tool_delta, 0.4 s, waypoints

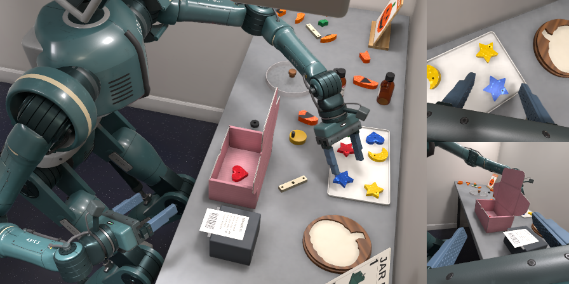R -122 963 768, 68 7 73, 68 -43 -59, 110. L 344 1062 984, 32 84 -45, -81 0 -58, 74. Base. Camera 1127, 0 71 71, 100 -1 0

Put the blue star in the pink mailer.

R500500500 L500502526500499500486 B500500500
